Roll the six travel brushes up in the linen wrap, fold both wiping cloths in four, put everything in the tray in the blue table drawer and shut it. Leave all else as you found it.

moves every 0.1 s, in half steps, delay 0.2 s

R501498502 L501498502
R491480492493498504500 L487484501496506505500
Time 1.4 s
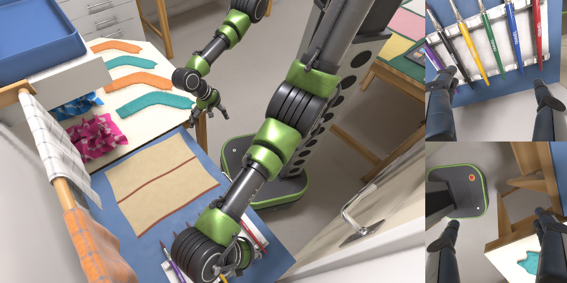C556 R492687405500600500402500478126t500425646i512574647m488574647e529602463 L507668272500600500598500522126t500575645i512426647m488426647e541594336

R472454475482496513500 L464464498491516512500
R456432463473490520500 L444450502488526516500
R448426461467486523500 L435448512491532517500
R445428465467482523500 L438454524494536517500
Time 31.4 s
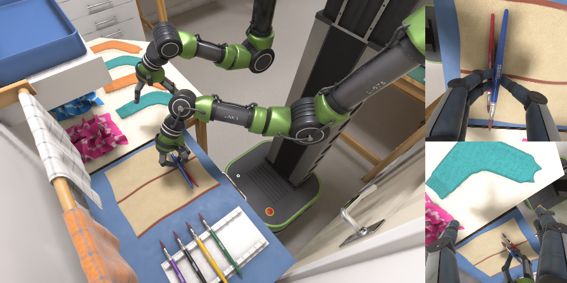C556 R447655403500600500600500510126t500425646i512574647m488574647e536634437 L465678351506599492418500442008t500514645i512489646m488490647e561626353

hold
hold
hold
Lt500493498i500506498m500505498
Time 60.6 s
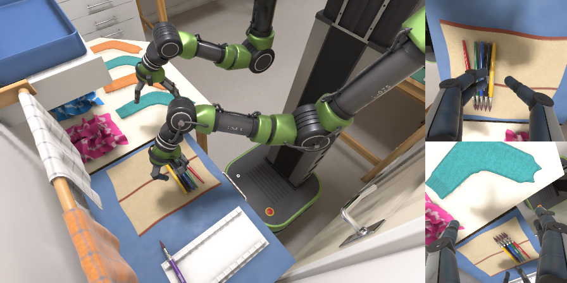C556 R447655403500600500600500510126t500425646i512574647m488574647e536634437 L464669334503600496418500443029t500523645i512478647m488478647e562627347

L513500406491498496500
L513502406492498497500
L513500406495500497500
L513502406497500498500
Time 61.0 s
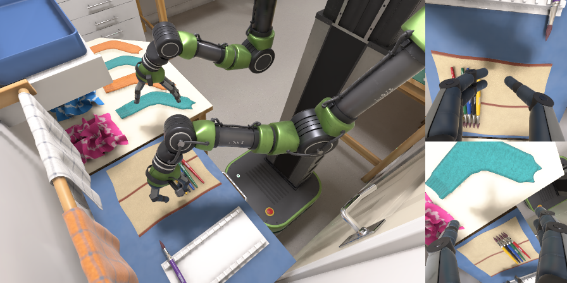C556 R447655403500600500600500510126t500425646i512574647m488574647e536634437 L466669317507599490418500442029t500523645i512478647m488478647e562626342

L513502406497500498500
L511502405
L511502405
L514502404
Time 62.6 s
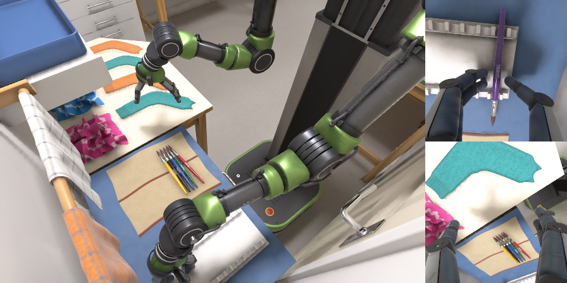C556 R447655403500600500600500510126t500425646i512574647m488574647e537634437 L472680269509599487419500442029t500523645i512478647m488478647e558622326

hold
Lt500495500i500506500m500506500
hold
Lt500495500i500506500m500506500
Lt500495500i500506500m500506500
Lt500495500i500506500m500506500
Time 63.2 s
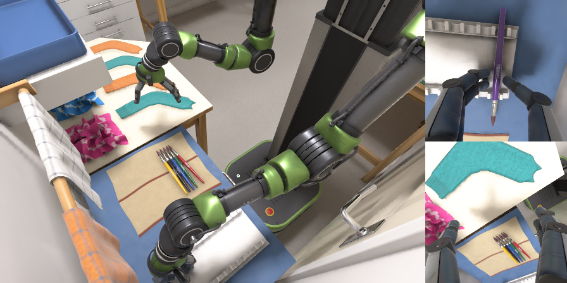C556 R447655403500600500600500510126t500425646i512574647m488574647e537634437 L472680269509599487419500442020t500519646i512482647m488482647e558622326

Lt500495500i500506500m500506500
Lt500495500i500506500m500506500
Lt500498499i500503499m500503499
Lt500494497i500505497m500505497
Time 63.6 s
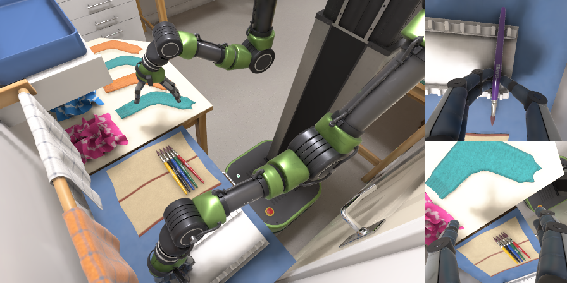C556 R447655403500600500600500510126t500425646i512574647m488574647e537634437 L472680269509599487419500442010t500515646i512488648m488488648e558622326

Lt500490495i500508496m500508496
Lt500488495i500508496m500508496
Lt500489496i500509497
Lt500490496m500509497
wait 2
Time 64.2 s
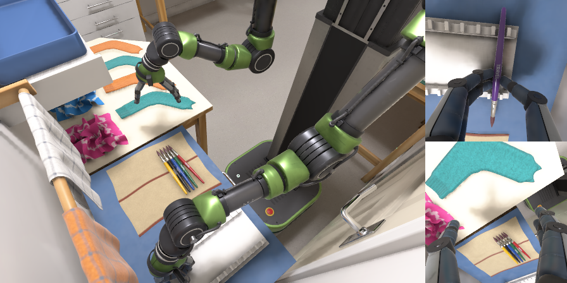C556 R447655403500600500600500510126t500425646i512574647m488574647e537634437 L472681269509599487419500442008t500514645i512489647m488489647e558622326

L502488501
L502476501
L502460501
L501450508
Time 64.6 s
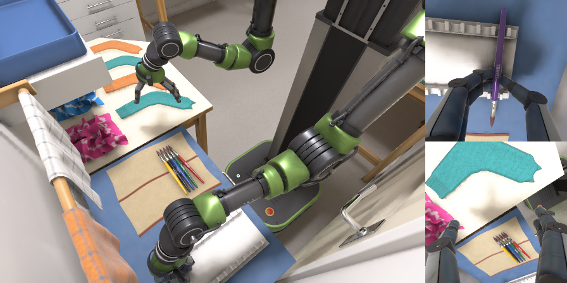C556 R447655403500600500600500510126t500425646i512574647m488574647e537634437 L472680269509599487419500442008t500514645i512489647m488489647e558622326

L496452534
L490462562
L486478581
L483486589
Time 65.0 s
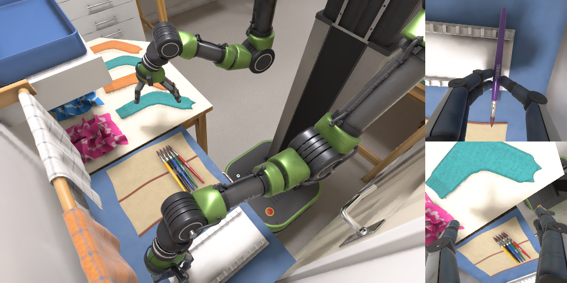C556 R447655403500600500600500510126t500425646i512574647m488574647e537634437 L471672271509599487419500442008t500514645i512489647m488489647e558622327

L484494592
L484496592
L485496590
L483496589502500501500
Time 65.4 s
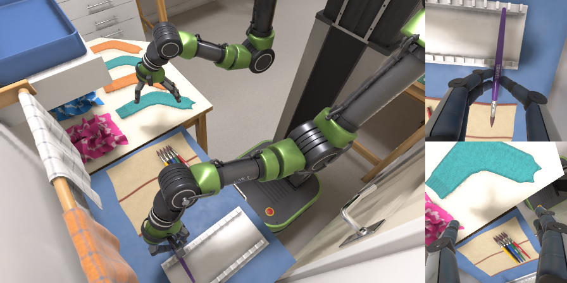C556 R447655403500600500600500510126t500425646i512574647m488574647e537634437 L468669288509599487419500442008t500514645i512489647m488489647e559624334

L485498590503500502500
L485500590
L485500590505500503500
L485502590508500503500
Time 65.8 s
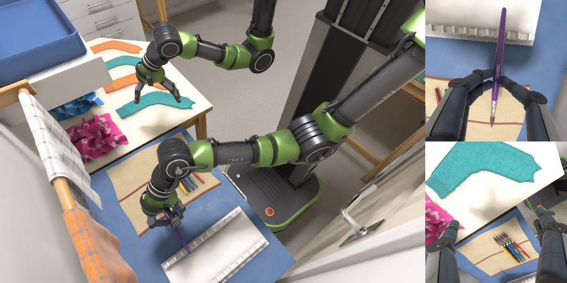C556 R447655403500600500600500510126t500425646i512574647m488574647e536634437 L465669302508599488419499442008t500514645i512489647m488489647e559625338

L486502588509500504500
L486504588508500506500
L486504588510500507500
L486506588510500507500
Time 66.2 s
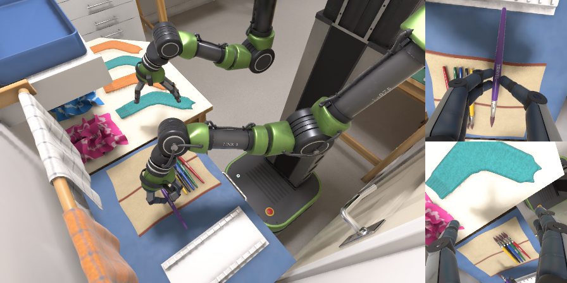C556 R447655403500600500600500510126t500425646i512574647m488574647e536634437 L462670319506599491418500442008t500514645i512489647m488489647e558625343

L486508588510500507500
L486512586508500506500
L491524567507500505500
L495534545505500503500
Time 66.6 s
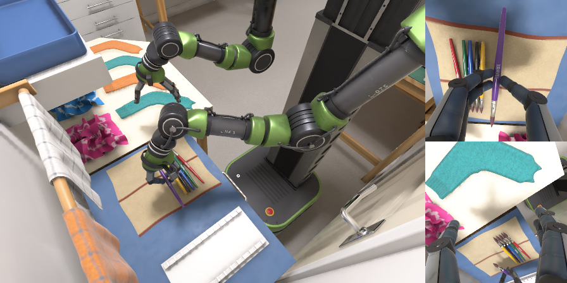C556 R447655403500600500600500510126t500425646i512574647m488574647e536634437 L458671335502600496419500442008t500514645i512489647m488489647e558625347

L499536522
L501530508
L502518501502500501500
hold
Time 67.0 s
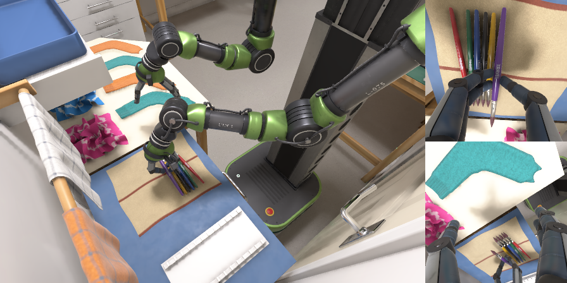C556 R447655403500600500600500510126t500425646i512574647m488574647e536634437 L457676345500600499419500442008t500514645i512489647m488489647e557624350

hold
hold
Lt500493497i500507497m500507497
Lt500498499i500502499m500502499
Lt500501500i500499500m500499500
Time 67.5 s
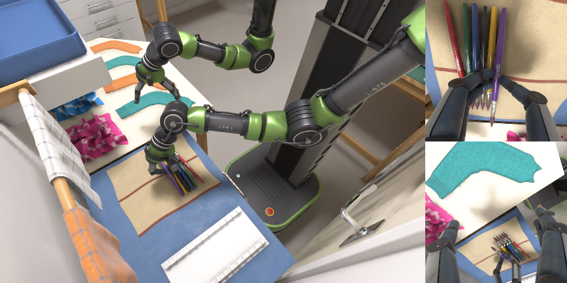C556 R447655403500600500600500510126t500425646i512574647m488574647e536634437 L457679345500600500419500442008t500514645i512489647m488489647e557624350

Lt500502500i500498500m500498500
Lt500503500i500497500m500497500
Lt500504500i500496500m500496500
Lt500507500i500492500m500492500
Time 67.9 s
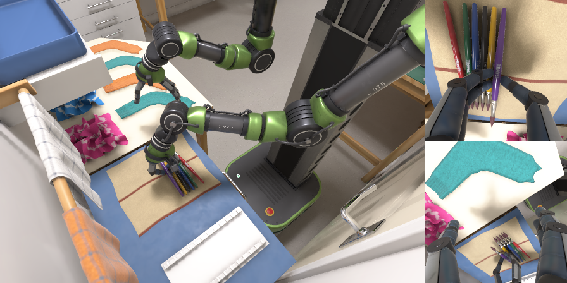C556 R447655403500600500600500510126t500425646i512574647m488574647e536634437 L457679345500600500419500442012t500516645i512487647m488487647e557624350

Lt500504501
Lt500503500
hold
hold
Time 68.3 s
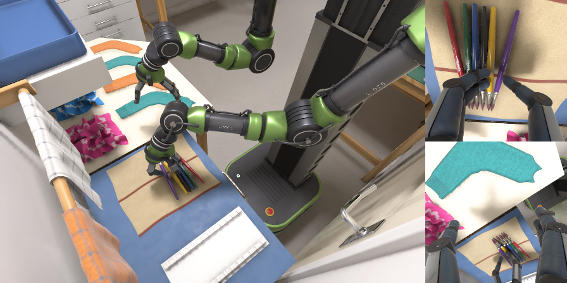C556 R447655403500600500600500510126t500425646i512574647m488574647e536634437 L457679345500600500419500442024t500521645i512481647m488481647e557624350

hold
hold
L503488500
L503476500
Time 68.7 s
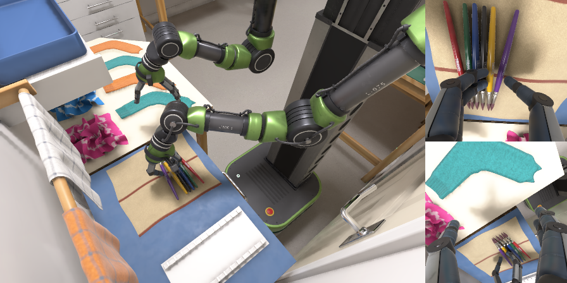C556 R447655403500600500600500510126t500425646i512574647m488574647e536634437 L457679345500600500419500442027t500522645i512479647m488479647e557624350

L503458500
L508448499
L527450497
L550460496
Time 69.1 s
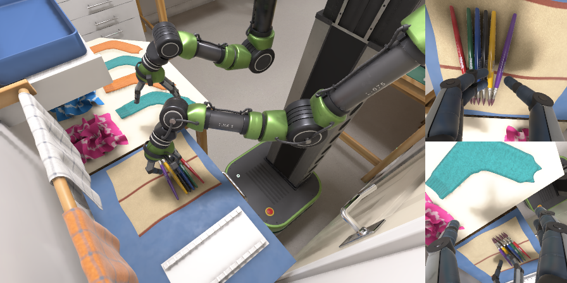C556 R447655403500600500600500510126t500425646i512574647m488574647e536634437 L457673345500600500419500442027t500522645i512479647m488479647e558624350

L566474493
L573484493
L576492493
L576496493
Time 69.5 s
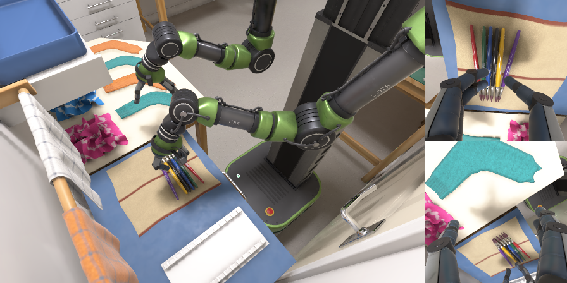C556 R447655403500600500600500510126t500425646i512574647m488574647e536634437 L465667344499600500419499442027t500522645i512479647m488479647e563627349

L576498493
L575498495
L572498495
L568496494
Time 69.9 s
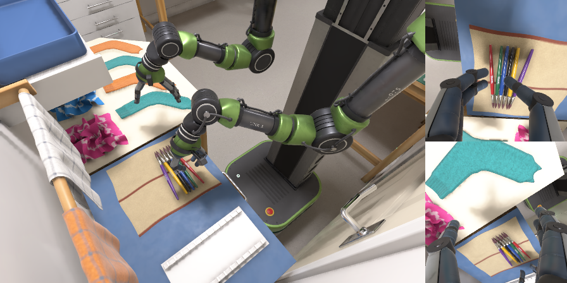C556 R447655403500600500600500510126t500425646i512574647m488574647e536634437 L479667343499600500419500442027t500522645i512479647m488479647e576631348

L555498495
L540498496
L521498498
hold
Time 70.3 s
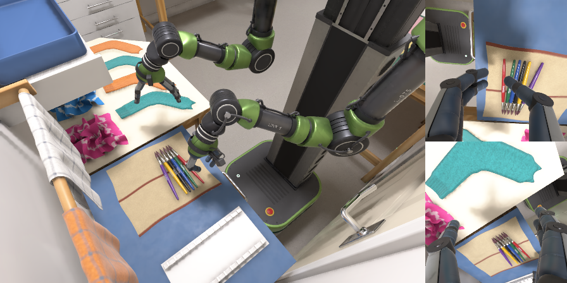C556 R447655403500600500600500510126t500425646i512574647m488574647e536634437 L490666342499600500419500442027t500522645i512479647m488479647e587633348

hold
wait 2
L503500500
R504498498 L506500499 B500498500
R508498496 L509500494 B500496500
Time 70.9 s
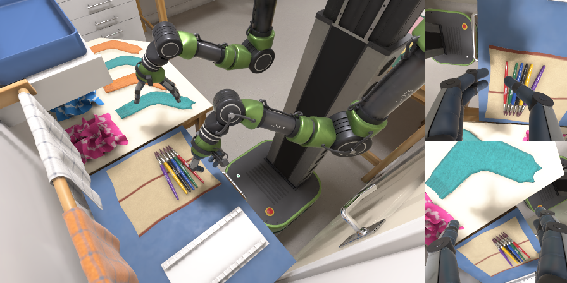C556 R447655403500600500600500510126t500425646i512574647m488574647e536634437 L491666342500600500419500442027t500522645i512479647m488479647e589634347

R511500491 L511498491 B501494500
R514500488 L514498488 B501492500
R517500483 L517500483 B501489500
R520498480 L520500480 B501487500
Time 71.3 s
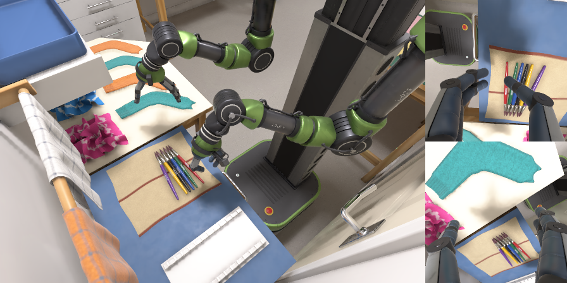C556 R447655404500600500600500510126t500425646i512574647m488574647e536634438 L492666342500600500419500442027t500522645i512479647m488479647e589634348

R523498477 L522498479 B502486500
R525498476 L523498477 B502486500
R524500473 L526500474 B502485500
R524500473 L524500473 B502485500
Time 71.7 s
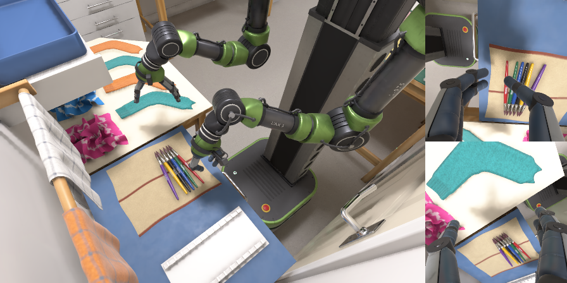C556 R446654404500600500600500510126t500425646i512574647m488574647e533634443 L491666343500600500419500442027t500522645i512479647m488479647e589634352

R525500476 L525498476 B502486500
R523498477 L523498477 B501487500
R522498479 L522500479 B501488500
R520498482 L518500481 B501490499
